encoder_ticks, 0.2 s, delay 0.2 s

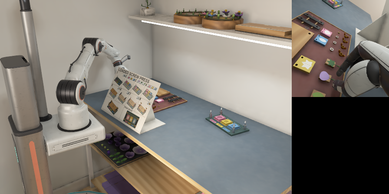R joints -48 58 57 -64 111 109, 587 394 48, 11 -1 -99, 0 -100 1, 2, tips 22 49 176, 23 83 178, 9 62 106, -14 57 94, -31 56 85. Torso joints 516. Base. Camera -299 -1318 799, 47 79 -38, 86 -52 -1
1503,2708,2692,1315,3316,3294,2,22,49,176,23,83,178,9,62,106,-14,57,94,-31,56,85,516,0,0,2048

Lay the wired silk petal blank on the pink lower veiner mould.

1505,2716,2687,1317,3311,3297,2,22,49,176,22,84,178,9,62,105,-14,57,94,-30,56,85,516,0,0,2048
